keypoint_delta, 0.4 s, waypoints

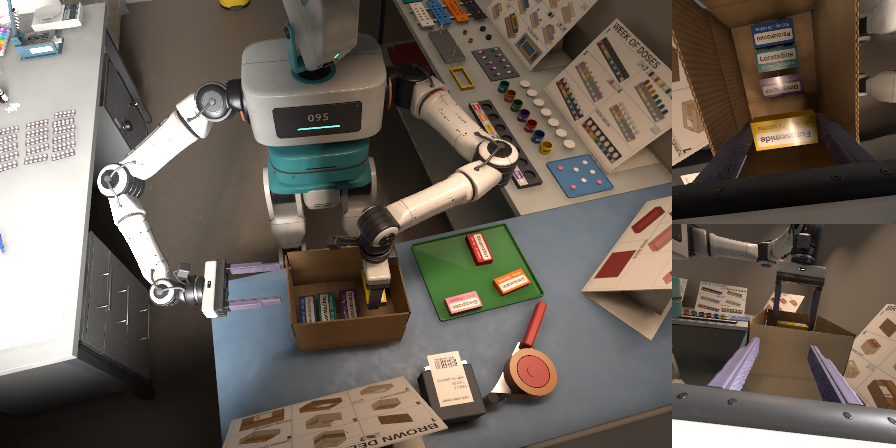R -156 924 428, 100 0 9, 9 1 -100, 76. L 69 925 423, 0 100 0, -10 0 100, 95. Base. Camera 1086, -1 84 54, 100 1 0

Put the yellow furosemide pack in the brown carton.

R500500500 L500600500501500496500500505
